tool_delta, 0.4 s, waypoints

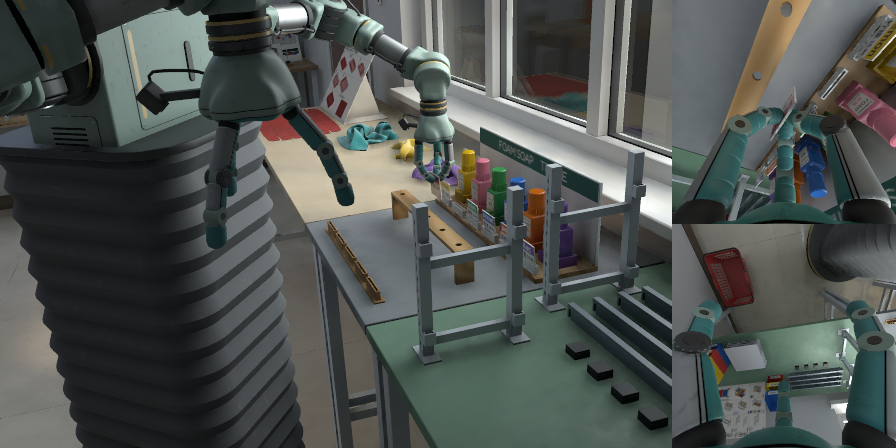R -93 220 625, 0 100 0, 43 0 90, 142, tips 0 -82 147, 71 41 147, -71 41 147. L 188 493 1475, 0 100 0, 28 0 96, 0, tips 0 9 145, 8 -5 147, -6 -1 145. Base. Camera 620, -3 37 93, 100 9 0

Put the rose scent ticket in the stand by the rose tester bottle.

R500500500 L458586518499500500499t500492496i485509490m512505492 B500500500
